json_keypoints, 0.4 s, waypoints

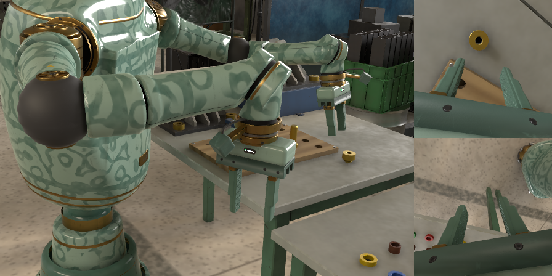R 454 -336 984, -1 1 -100, -96 27 1, 48. L 599 313 911, 19 -10 -98, -41 -91 2, 54. Base. Camera 538 -1071 1376, -20 92 -35, 97 22 2
{"right": {"points": [454.8, -336.8, 1103.7, 486.5, -345.1, 983.3, 421.1, -327.1, 984.0]}, "left": {"points": [576.5, 325.3, 1028.7, 583.8, 279.5, 912.1, 613.7, 347.0, 910.8]}, "base": [0.0, 0.0, 0.000]}

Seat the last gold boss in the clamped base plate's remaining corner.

{"right": {"points": [454.9, -336.9, 1103.6, 486.5, -345.1, 983.2, 421.1, -327.1, 983.9]}, "left": {"points": [604.6, 314.0, 995.6, 624.7, 268.9, 880.1, 643.5, 340.3, 879.1]}, "base": [0.1, -0.2, 0.000]}
